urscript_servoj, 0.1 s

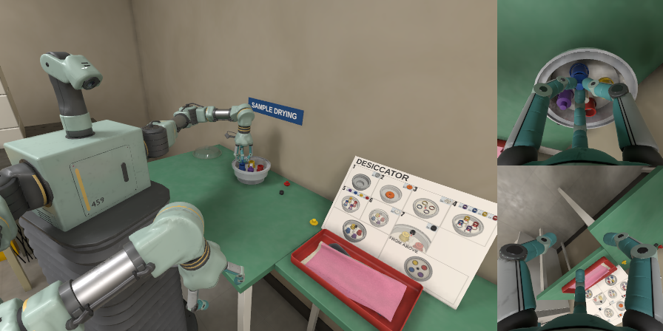R joints 86 30 -76 101 -113 97 132, 489 -30 136, -1 39 -92, 0 92 39, 80, tips 0 -48 147, 41 24 147, -42 24 147. L joints 91 116 -85 105 -130 120 77, 169 644 102, -2 0 -100, -64 77 1, 9, tips 0 13 146, 12 -7 146, -9 -6 146. Torso joints 344. Base. Camera 725 -332 616, -42 79 -44, 87 48 3
servoj([1.5053, 0.5173, -1.3245, 1.7699, -1.9652, 1.6887, 2.2992]) # right
rq_move(111) # right
set_thumb([0.000, -0.048, 0.147]) # right
set_index([0.041, 0.024, 0.147]) # right
set_middle([-0.042, 0.024, 0.147]) # right
servoj([1.5891, 2.0266, -1.4764, 1.8245, -2.2693, 2.0995, 1.3423]) # left
rq_move(239) # left
set_thumb([0.000, 0.013, 0.146]) # left
set_index([0.012, -0.007, 0.146]) # left
set_middle([-0.009, -0.006, 0.146]) # left
set_torso([0.344])
set_base([0.000, 0.000, 0.0000])

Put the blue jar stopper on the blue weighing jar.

servoj([1.5054, 0.5169, -1.3247, 1.7689, -1.9647, 1.6890, 2.2985]) # right
set_thumb([0.000, -0.049, 0.147]) # right
set_index([0.042, 0.024, 0.147]) # right
servoj([1.5959, 2.0253, -1.4915, 1.8290, -2.2705, 2.0871, 1.3546]) # left
rq_move(254) # left
set_thumb([0.000, 0.003, 0.142]) # left
set_index([0.002, 0.002, 0.140]) # left
set_middle([-0.002, -0.001, 0.143]) # left
set_base([0.000, 0.000, -0.0001])
